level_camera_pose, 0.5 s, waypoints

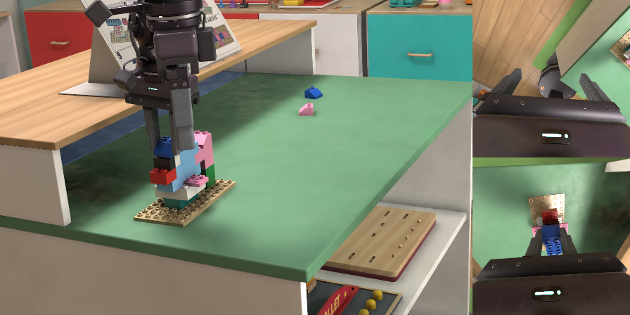R -146 395 1220, -5 99 13, -90 -10 43, 31. L -84 273 915, 0 100 0, -8 -1 100, 110. Base. Camera 519, -3 33 94, 100 8 0
R463599555495599513410490543031 L479568479500600500492499600110 B500500500

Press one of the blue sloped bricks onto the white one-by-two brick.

R463600555499600501410499544000
